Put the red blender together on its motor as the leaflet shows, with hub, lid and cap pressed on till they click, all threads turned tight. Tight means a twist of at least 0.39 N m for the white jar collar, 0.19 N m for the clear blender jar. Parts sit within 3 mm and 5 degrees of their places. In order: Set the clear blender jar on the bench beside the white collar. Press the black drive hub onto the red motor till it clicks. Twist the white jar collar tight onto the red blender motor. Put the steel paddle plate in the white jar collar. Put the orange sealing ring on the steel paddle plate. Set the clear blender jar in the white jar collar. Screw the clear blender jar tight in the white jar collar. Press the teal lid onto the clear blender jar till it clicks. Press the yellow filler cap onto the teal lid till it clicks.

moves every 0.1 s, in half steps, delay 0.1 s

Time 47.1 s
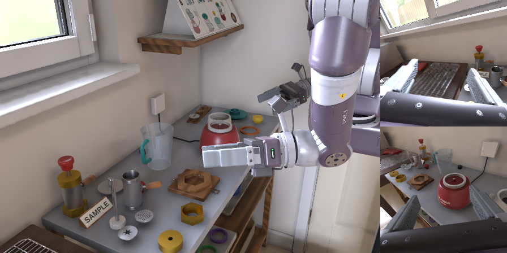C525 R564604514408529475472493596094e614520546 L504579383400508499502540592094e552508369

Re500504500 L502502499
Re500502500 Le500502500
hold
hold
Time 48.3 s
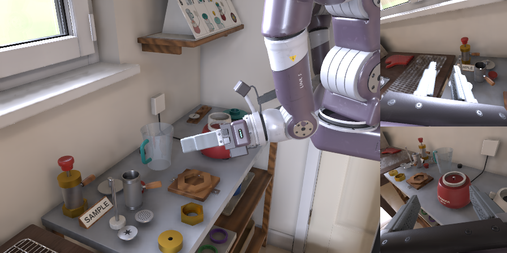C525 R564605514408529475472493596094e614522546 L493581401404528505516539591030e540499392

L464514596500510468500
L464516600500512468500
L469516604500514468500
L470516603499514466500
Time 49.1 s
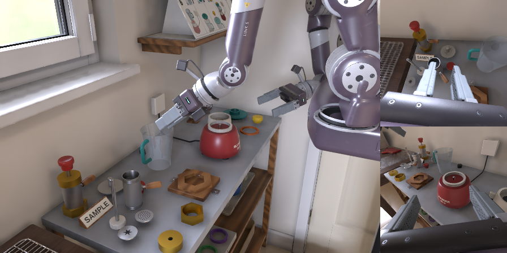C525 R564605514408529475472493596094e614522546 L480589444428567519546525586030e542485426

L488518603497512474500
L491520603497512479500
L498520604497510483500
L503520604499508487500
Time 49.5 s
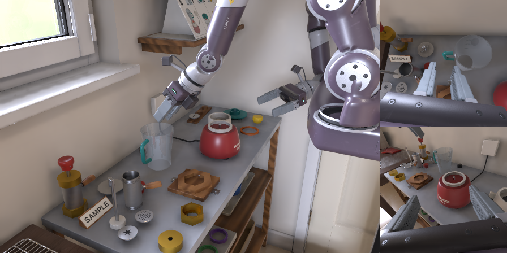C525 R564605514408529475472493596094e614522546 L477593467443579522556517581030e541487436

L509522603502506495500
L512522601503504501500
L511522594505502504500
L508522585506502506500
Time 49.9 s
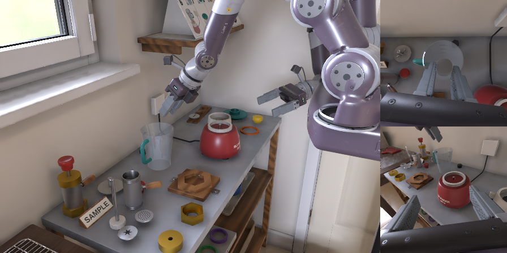C525 R564605514408529475472493596094e614522546 L479598489447581525559514580030e539492449

L501516559
L496510534502502503500
L493504513
L497500502
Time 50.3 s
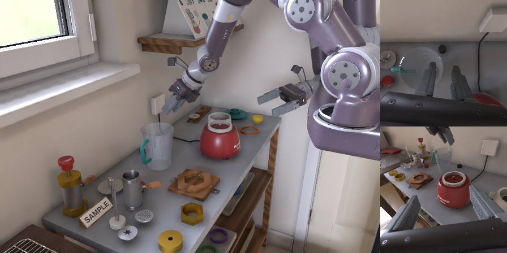C525 R564605515408529475472493596094e614522546 L480602501446579527559513579030e540498458

hold
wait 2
L500498496
L501498493
hold
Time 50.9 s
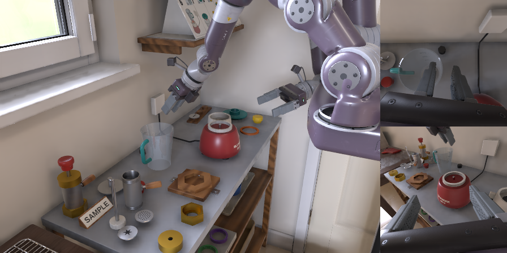C525 R564605515408529475472493596094e614522546 L480601501446579527559514579030e539498458

L500498496
hold
hold
L490514499
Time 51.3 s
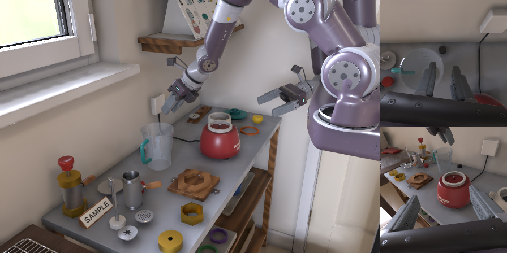C525 R564605514408529475472493596094e614522546 L479601501446579527560514579030e539498458

L482530501
L482542501
L490544499503500501500
L497542499
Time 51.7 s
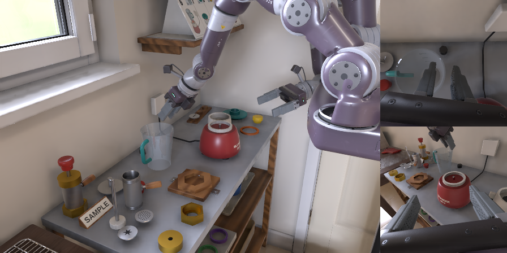C525 R564605515408529475472493596094e614522546 L476609501446579527560514579030e536503459

L501536497
L503530498
L501522497
L501514497
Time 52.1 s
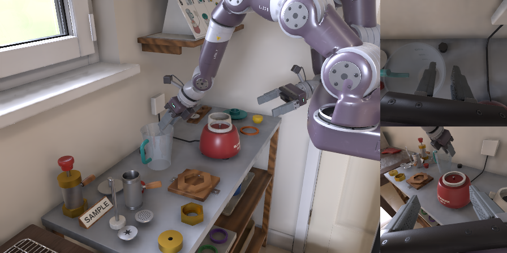C525 R564605514408529475472493596094e614522546 L476616501446579528559513579030e534510461

L499504498500500500470
hold
L502500499
hold
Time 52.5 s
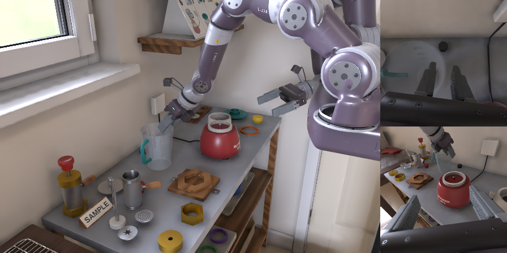C525 R564605514408529475472493596094e614522546 L476618501446579528559513579030e533512462

hold
hold
hold
hold
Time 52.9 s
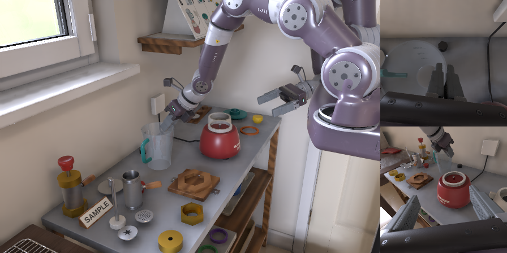C525 R564605514408529475472493596094e614522546 L476618501446579528559513579009e533512462

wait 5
L503486498
L505476502
L518468520
L531466540498504501500
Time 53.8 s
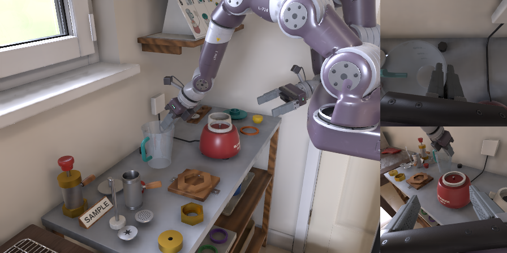C525 R564605514408529475472493596094e614522546 L476616502446579528559513579009e534510461

L547478563498508501500
L555490582500512500500
L556496588501514502500
L554494589501516502500
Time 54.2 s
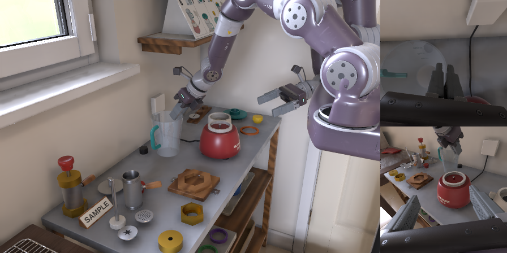C525 R564605515408529475472493596094e614522546 L486612517447579531564513576009e543509469

L554492589500516500500
L553490592500518500500
L550492591500516500500
L547492588502516499500
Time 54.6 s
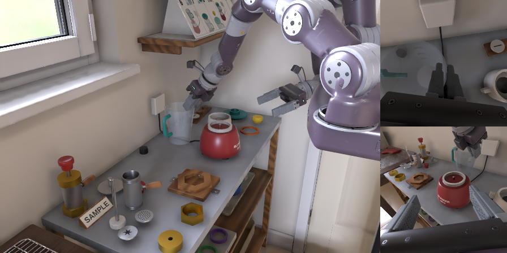C525 R564605515408529475472493596094e614522546 L496611534451579536572514568009e548511475

L546498587502514499500
L543506581500512500500
L532520562500508500500
L519530538
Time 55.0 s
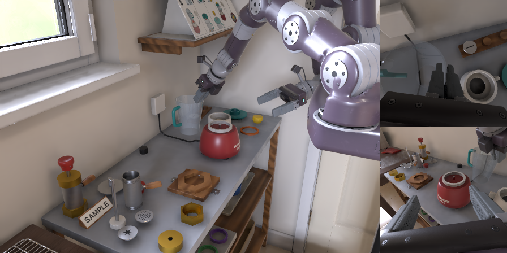C525 R564605515408529475472493596094e614522546 L506611553455579541578513561009e554519482

L506528515501502502500
L501520502
L500510496
hold
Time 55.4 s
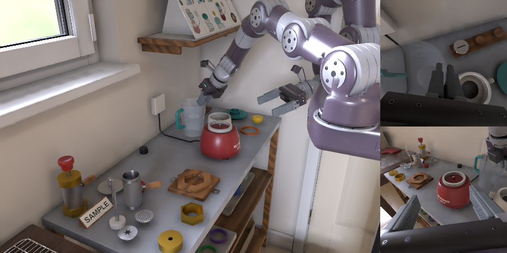C525 R564605515408529475472493596094e614522546 L508617559456579542579513559009e555527485

L500500496
hold
hold
L501500497500500500516
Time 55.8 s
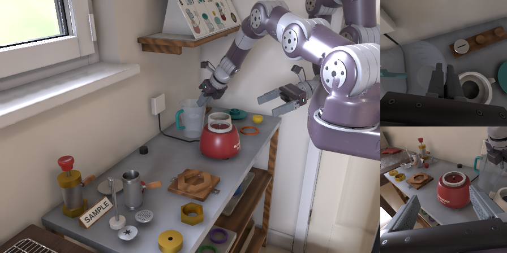C525 R564605515408529475472493596094e614522546 L508618559456579542579513559009e555527485

L503496498
L503484498
L502470499
L500450496501498502500
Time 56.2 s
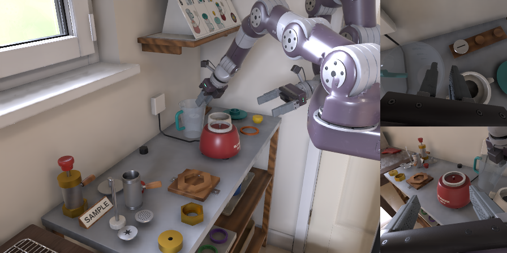C525 R564605515408529475472493596094e614522546 L509616559456579542579513559025e555526485

L498436488500496504500
L494442460499490510500
L486456430498482513500
L474470404501478513500
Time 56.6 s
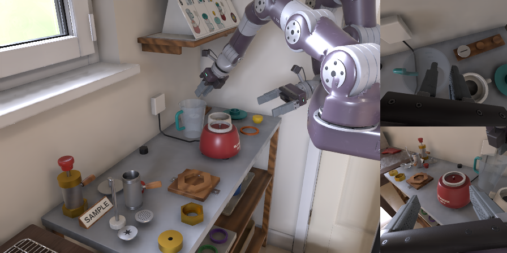C525 R564605515408529475472493596094e614522546 L507605554450577539575517563025e557517483

L462484391501474513517
L452502389499472510500
L441516393499470507500
L429530405502470503500
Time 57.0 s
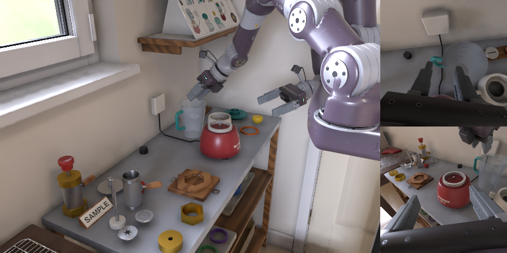C525 R564605514408529475472493596094e614522546 L499603532438573529561522576042e555507477

L423542419504472500500
L417554436507474496500
L414560452510474492500
L410566465512476489500
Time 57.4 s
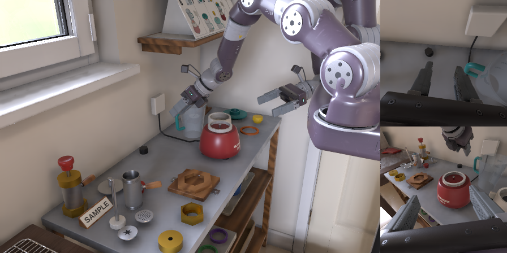C525 R564605515408529475472493596094e614522546 L482613517434573519545518587042e545512474

L412568478513480486500
L419568486515484485500
L430562489515486485500
L450546489511492487500
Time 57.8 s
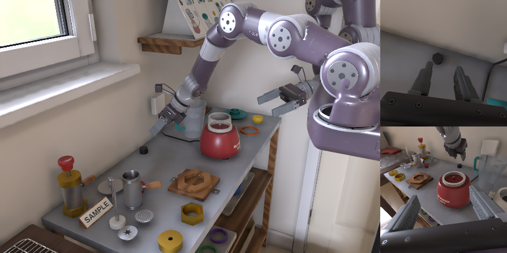C525 R564605515408529475472493596094e614522546 L463629512440579517532504595042e530531470

L472528490507496492500
L488510495
hold
L499498498
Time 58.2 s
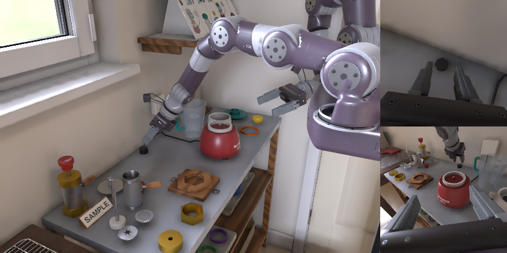C525 R564605514408529475472493596094e614522546 L459633511443580518530500595042e527535469

hold
L499500498
L487504501
L474512503
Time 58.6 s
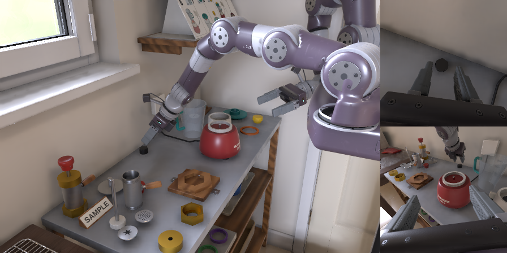C525 R564605514408529475472493596094e614522546 L458633511443580518530500595042e527536469

L470524503
L475532505
L488532502
L496526500
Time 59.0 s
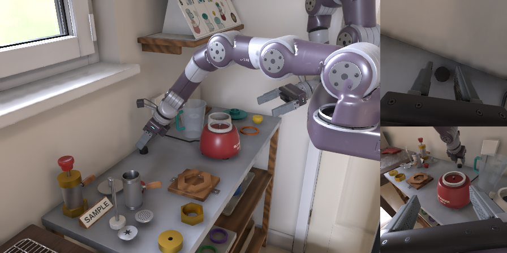C525 R564605514408529475472493596094e614522546 L453639512443580518530500595042e525545468

L499520498
L501514497
L501510497
L502504499500500500460
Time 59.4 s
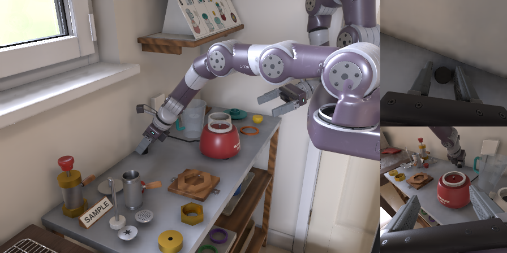C525 R564605514408529475472493596094e614522546 L452643512443580518530500595042e525551468

L502500499500500500460
L501500497502500499460
hold
L503500496500500500500
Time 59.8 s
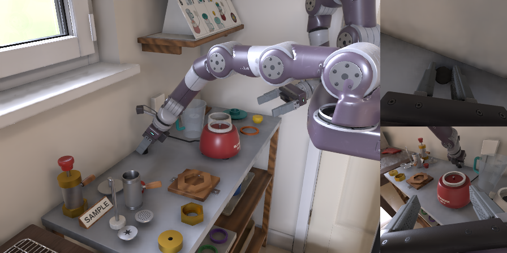C525 R564605514408529475472493596094e614522546 L452644513443580518530500595030e525552467

hold
hold
hold
hold
L505488497
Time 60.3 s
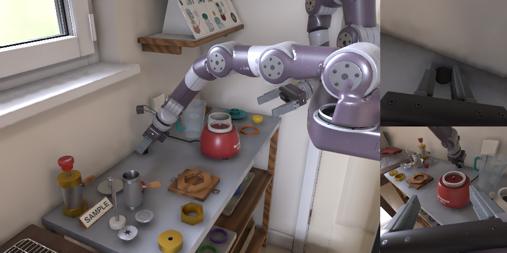C525 R564605514408529475472493596094e614522546 L452644513443580518530500595030e525552467

L510474497
L530450497
L555434497
L578428496
